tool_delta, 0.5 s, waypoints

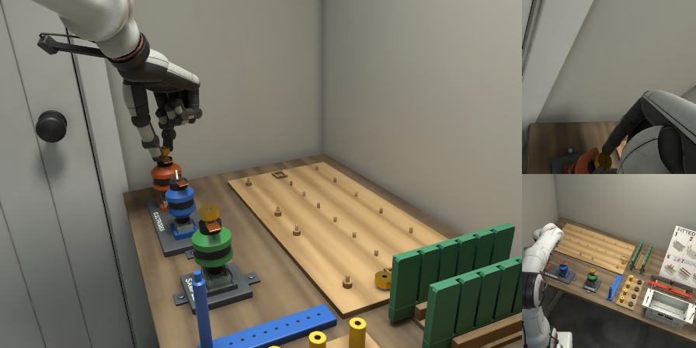R -199 242 757, 0 100 5, 31 -5 95, 9, tips 21 45 177, 23 88 178, 9 63 103, -14 59 92, -30 57 83. Camera 1228, -2 38 93, 100 5 0

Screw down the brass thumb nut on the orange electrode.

R500500500500500500498t481503499i517498500m500500500r500500499l500500500
